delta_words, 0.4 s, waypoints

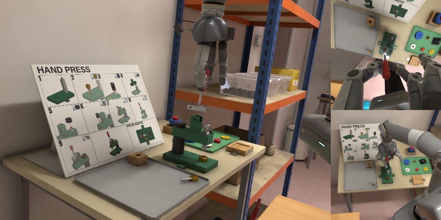R 116 87 835, 0 100 5, 40 -5 92, 12, tips 0 -20 175, 30 95 176, 0 16 177, -30 97 176. Camera 343, 2 21 98, 100 -9 0

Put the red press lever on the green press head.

R right 21 down 13 away 7 cw 14 close 12t500513495i500500500m500481492r500500500
